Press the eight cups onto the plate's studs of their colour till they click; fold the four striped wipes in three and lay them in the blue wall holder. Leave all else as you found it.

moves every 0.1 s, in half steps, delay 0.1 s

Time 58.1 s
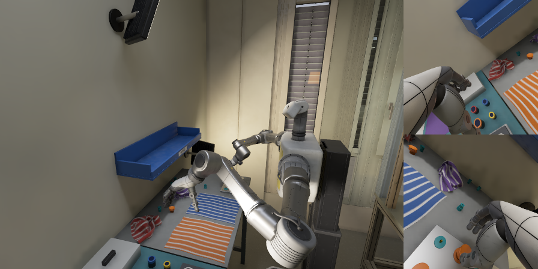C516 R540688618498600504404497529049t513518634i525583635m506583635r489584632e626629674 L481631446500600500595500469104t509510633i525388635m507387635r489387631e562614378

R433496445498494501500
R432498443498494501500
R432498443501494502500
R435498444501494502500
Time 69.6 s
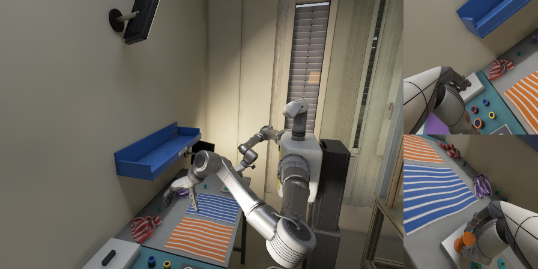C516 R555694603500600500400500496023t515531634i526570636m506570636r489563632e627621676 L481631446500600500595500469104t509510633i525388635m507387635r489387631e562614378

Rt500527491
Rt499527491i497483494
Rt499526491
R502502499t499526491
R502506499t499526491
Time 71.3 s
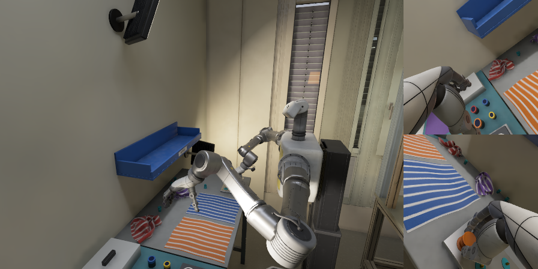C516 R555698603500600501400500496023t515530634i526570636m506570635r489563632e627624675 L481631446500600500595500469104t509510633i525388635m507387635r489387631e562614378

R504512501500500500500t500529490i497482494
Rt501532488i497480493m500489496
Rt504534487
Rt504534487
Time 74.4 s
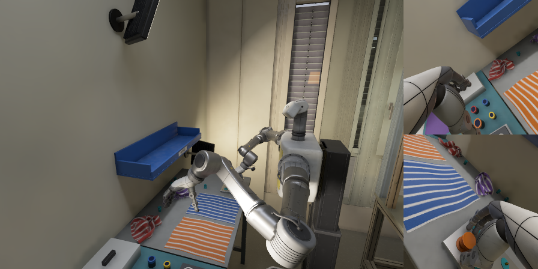C516 R555697603500600501400500496046t513520634i525581635m506581635r489581632e627624675 L481631446500600500595500469104t509510633i525388635m507387635r489387631e562614378

R502468499t499493500i500508500m500508500r500508500
R497456497t498490500i500510500m500510500r500510500
R481456487t498490500i500511500m500511500r500511500
R458466474499502503500t498489500i500510500m500511500r500511499
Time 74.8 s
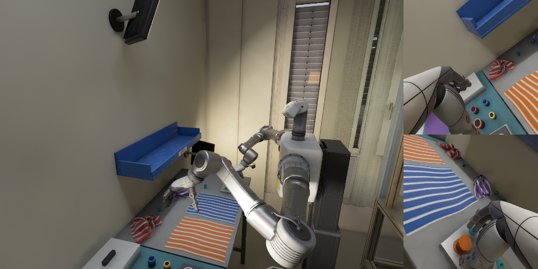C516 R555692603500600501400500496060t512513634i525589635m506589635r489590632e626620676 L481631446500600500595500469104t509510633i525388635m507387635r489387631e562614378

R439480462t499491500i500509500m500509500r500509499
R426492455501502504500
R423496452501502504500
R422498450499502504500m500501500
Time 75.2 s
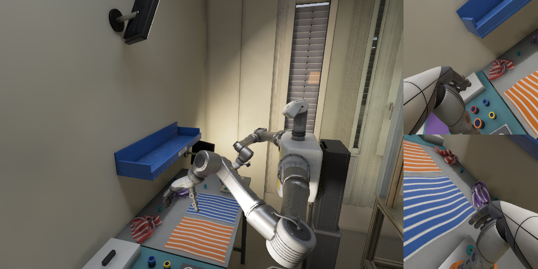C516 R543687596499600500400499497083t510501634i525601635m506601635r489602631e612626673 L481631446500600500595500469104t509510633i525388635m507387635r489387631e562614378

R425498452499502504500
R425500452500502506500
R425498452500502506500
R423498452499502504500
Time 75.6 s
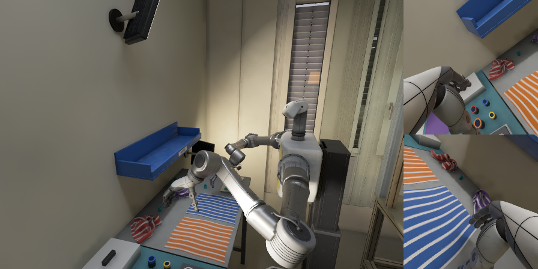C516 R527687586496600500400496499085t510500634i525601635m506602635r489602631e594635665 L481631446500600500595500469104t509510633i525388635m507387635r489387631e562614378

R423498452499502504500
R423498452500502506500
R423498454500502506500
R423498454500504506500
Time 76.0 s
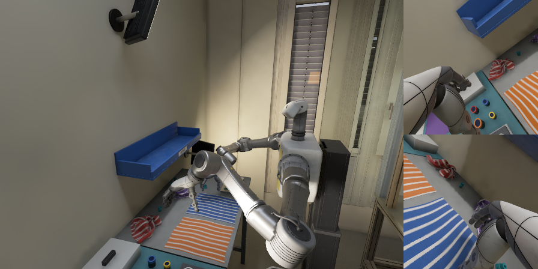C516 R510687575494600500400494500085t510500634i525602635m506602635r489602631e578639654 L481631446500600500595500469104t509510633i525388635m507387635r489387631e562614378

R423498454
R423500454500502506500e444510441
R423500454500502506500e450514439
R423498452500502506500
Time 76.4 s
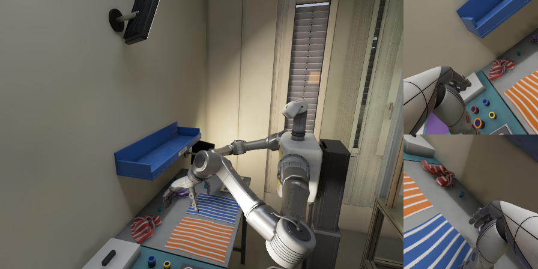C516 R493687565492600501400492502085t510500634i525602635m506602635r489602631e565640642 L481631446500600500595500469104t509510633i525388635m507387635r489387631e562614378

R423498452498502507500
R423498454498502507500
R428498457
R435496463499502504500
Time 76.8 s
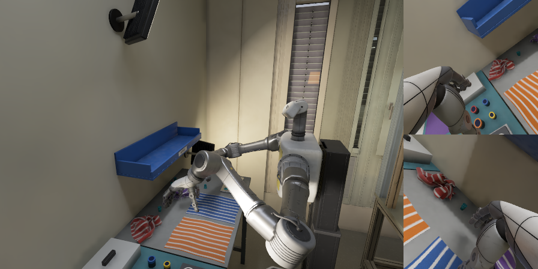C516 R477687555489599500401489504085t510500634i525602635m506602635r489602631e555641629 L481631446500600500595500469104t509510633i525388635m507387635r489387631e562614378

R447498469500502506500
R463498479
R477498489e489504474
Re497510486
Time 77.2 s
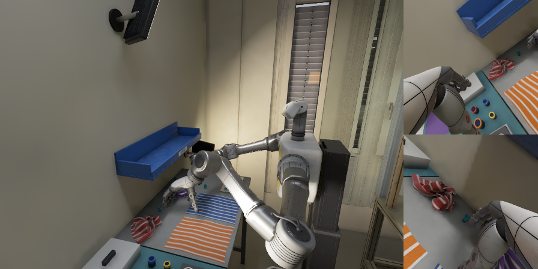C516 R465687548487599501401487505085t510500634i525602635m506602635r489602631e549639618 L481631445500600500595500469104t509510633i525388635m507387635r489387631e562614378

hold
hold
hold
hold
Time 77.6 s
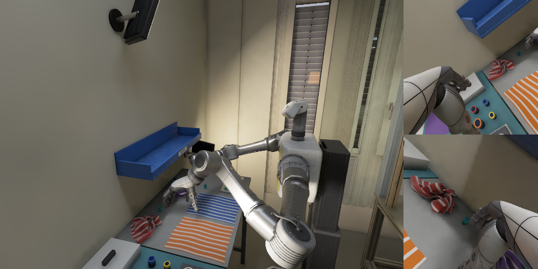C516 R464687547486599501401486505085t510500634i525602635m506602635r489602631e548640617 L481631446500600500595500469104t509510633i525388635m507387635r489387631e562614378

hold
R503498501t500499500i499502500m500494499r500499500
Rt499495500i496505500m499471490r499482498
Rt499492500i494508500m499455472r499452480
Rt499492499i493508499m500457457r500445453
Rt499495499m501476458r501466447
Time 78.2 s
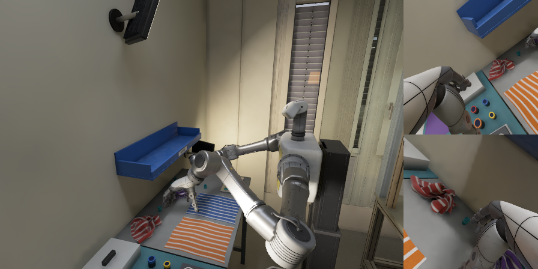C516 R464687547486599501401486505078t509495634i521608635m505571623r488578626e548640617 L481631446500600500595500469104t509510633i525388635m507387635r489387631e562614378

Rr502489468
Rr501499489
Rm500500497r500500495
R501498502t501503501i500498501
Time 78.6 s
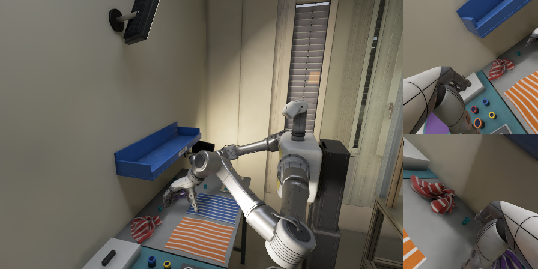C516 R464687547486599501401486505073t509490633i516612634m506547582r489542576e548640617 L481631446500600500595500469104t509510633i525388635m507387635r489387631e562614378

R494500500t501507501i500495501r500501497
R485502501t502510501i500492501
R473506503t502510500i500491500
R467506503t502509500i500491500
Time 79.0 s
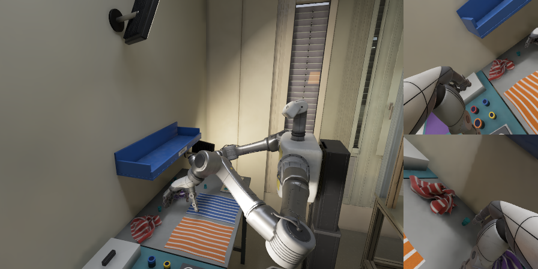C516 R462688547486599501401486505063t510497634i517606636m506547580r489543571e548640616 L481631446500600500595500469104t509510633i525388635m507387635r489387631e562614378

R463508502t502509500i500490500
R463508502t502509500i500490500
R463508502t502510500i500489500
R463506502t502509500i500490500
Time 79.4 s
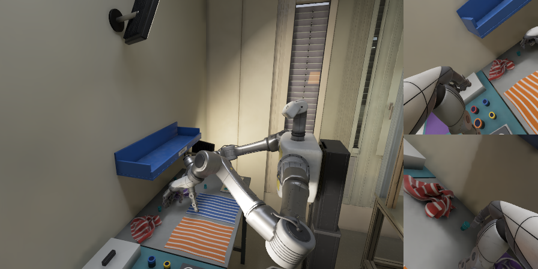C516 R454690547487599501401487505045t512509634i517593635m506547580r489544571e545639611 L481631446500600500595500469104t509510633i525388635m507387635r489387631e562614378

R465508501t502509500i500490500
R465508503t501508500i499490500
R465508501t501507500i499495500e482478466
R465508501t499497500i500499500e479468463
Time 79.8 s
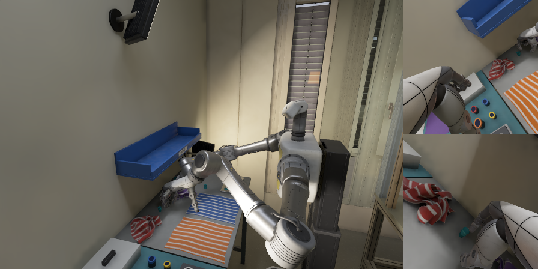C516 R446692547487599501401487505027t514520634i516580636m506547580r489544571e543637605 L481631446500600500595500469104t509510633i525388635m507387635r489387631e562614378

R467506503t500509498i501486497m500500499r500500499e481470462
R472506503t500501500i500498500m501500500r500499500
R476506504t500504500i500497500r500499500
R480510503t500499501i500505501m500500501r500500501
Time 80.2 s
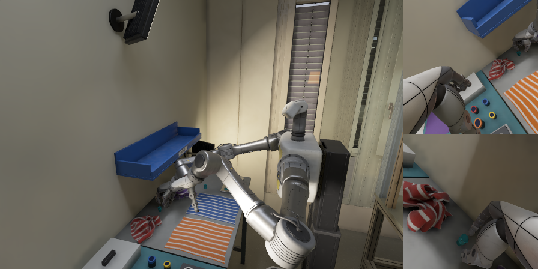C516 R438694548487599501401487505017t515526634i517571634m507547579r489543571e540632599 L481631445500600500595500469104t509510633i525388635m507387635r489387631e562614378

R486512503i500502500
R492516503
R497518503
R501518502
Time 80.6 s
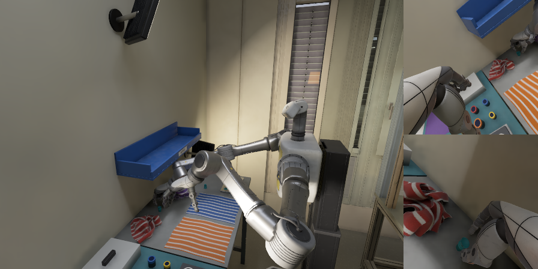C516 R434697548487599501401487505020t514525634i517576635m507547580r489543572e539632593 L481631446500600500595500469104t509510633i525388635m507387635r489387631e562614378

R504516501
R505514503
R504510501
R504506501
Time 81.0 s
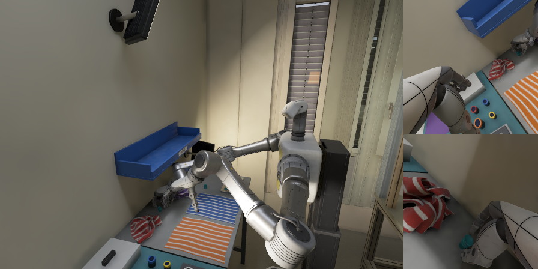C516 R434701548486599501401486505020t514525634i517576635m507547580r489543572e539634592 L481631446500600500595500469104t509510633i525388635m507387635r489387631e562614378

hold
hold
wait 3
R505496503
hold
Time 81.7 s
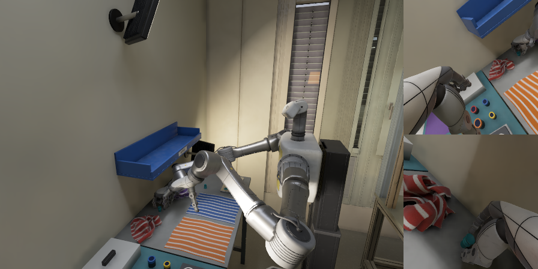C516 R434702548486599501401486505020t514525634i517576635m507547580r489543572e539634591 L481631446500600500595500469104t509510633i525388635m507387635r489387631e562614378

hold
R504496501
hold
Rt501503500i500499500
R502496499500502500500t501506500i500496500
Rt502509500i500493500
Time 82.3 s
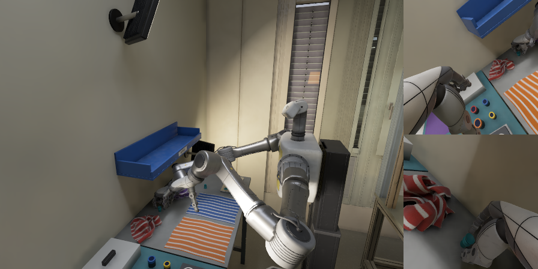C516 R434702548486599501401486505019t514526634i517576635m507547580r489543572e539634592 L481631446500600500595500469104t509510633i525388635m507387635r489387631e562614378

Rt502510500i500490500
R503498501t501504500i501489500
Ri500499500
Rt500505498i500496498m500500499r500500498
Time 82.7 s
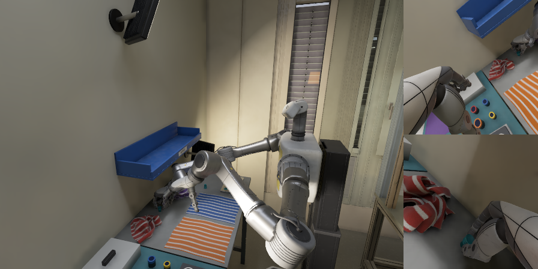C516 R434702548486599501401486506008t516534635i517569636m507547580r489543572e539634591 L481631445500600500595500469104t509510633i525388635m507387635r489387631e562614378

Rt501511496i501493497m500500496r500500497
Rt501512496i501490497r500500497
Rt501511497m500500496r500500497
Rt500510497i501490497m500500497r500500497
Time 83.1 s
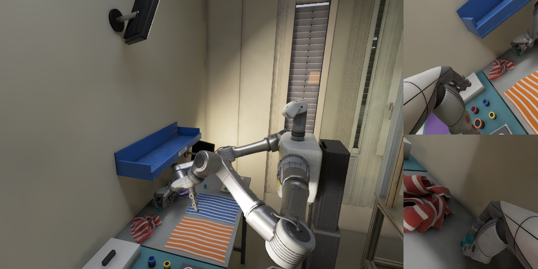C516 R434702548486599501401486506006t516536634i517568635m507547577r489543569e539634590 L481631446500600500595500469104t509510633i525388635m507387635r489387631e562614378

Rt501510497m500500497r500500497
Rt500510497m500500497r500500497
Rt500510497m500500497r500501497
Rt500509497m500500497r500501497
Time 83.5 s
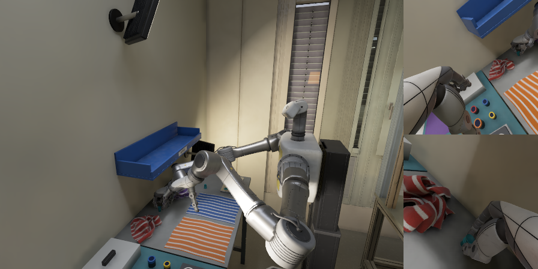C516 R434702548486599501401486506005t516536633i517567635m507547573r489543565e539634590 L481631446500600500595500469104t509510633i525388635m507387635r489387631e562614378

Rt500509497m500500497r500501497
Rt500509498m500500497r500501498
R504496501t500509498m500501498r500501498
R509490501t500509498m500501498r500502499
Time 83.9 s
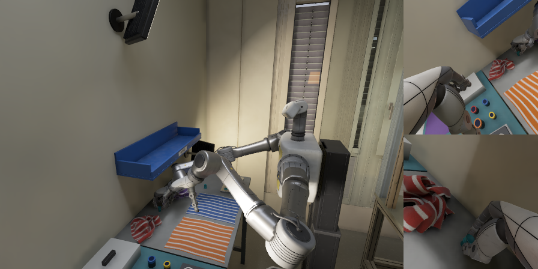C516 R434702548486599501401486506004t516537633i517567635m507547569r489545561e539634590 L481631446500600500595500469104t509510633i525388635m507387635r489387631e562614378

R515484501t500509497i502490497m500501499
R530482502t500509497
R549482502t500509497
R563484504t500509497
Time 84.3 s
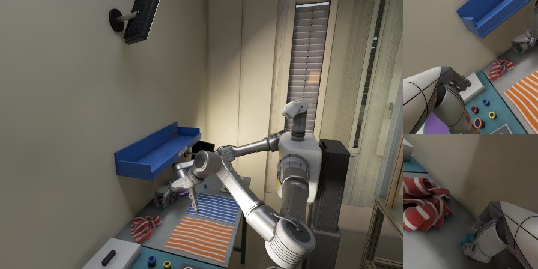C516 R436700548486599501401486506005t516537634i517567635m507548568r489547560e540634595 L481631445500600500595500469104t509510633i525388635m507387635r489387631e562614378

R570486506t500509497
R572488507t500509497
R573488511t500509497e523510556
R575486523t500509498
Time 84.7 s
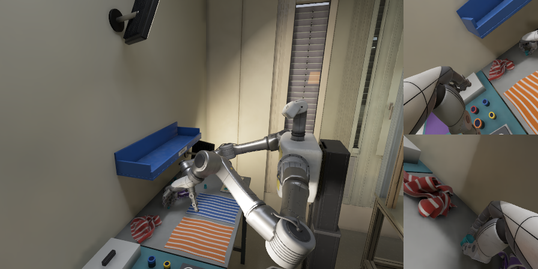C516 R449697549485599501401485506005t516537633i517567635m507549568r489547560e543634609 L481631446500600500595500469104t509510633i525388635m507387635r489387631e562614378

R577486535499500496500t500509498
R579486545500500494500t500509498
R580488549500500494500t500510497
R578488550t500510497
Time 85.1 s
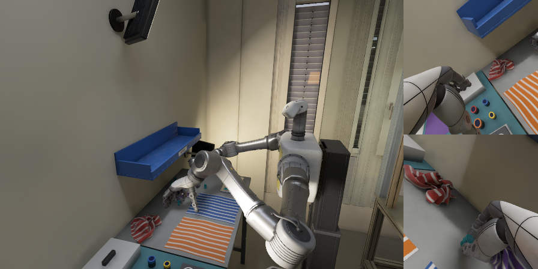C516 R465695555486599500401486506005t516536634i517566635m507549568r489547560e550635624 L481631446500600500595500469104t509510633i525388635m507387635r489387631e562614378

R578486550500500494500t500510497
R579486552t500510497e544494563
R579486552500500494500t500510497e548496562
R578486550t500510497
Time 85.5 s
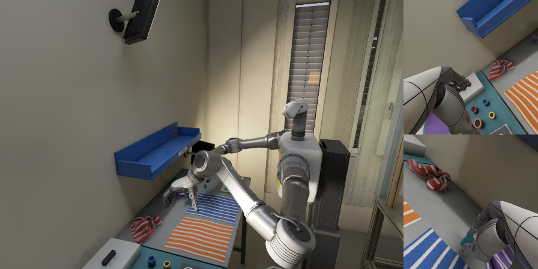C516 R481692565489599500401489506005t516537634i517567635m507549568r489547560e558633638 L481631446500600500595500469104t509510633i525388635m507387635r489387631e562614378

R578486550501498496500t500510497
R578486550500498494500t500510497
R579488552t500510497
R579488552t500510497
